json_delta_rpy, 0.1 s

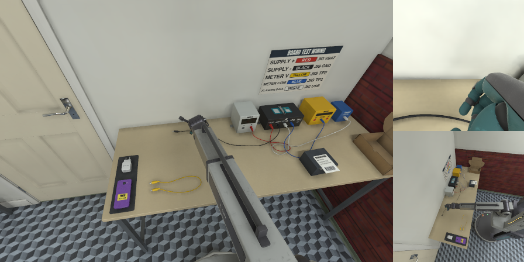R 811 188 52, 15 29 -95, 88 -47 0, 6, tips 18 30 104, 18 66 105, 7 37 86, -8 31 79, -18 32 70. Base. Head 0 46. Camera 35 172 849, 69 0 -72, 0 -100 0

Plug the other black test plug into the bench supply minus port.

{"arm": {"position": {"x": 6.3, "y": 20.1, "z": -3.9}, "rotation": {"roll": -0.1, "pitch": 0.1, "yaw": 5.7}, "grip": 0.06}}
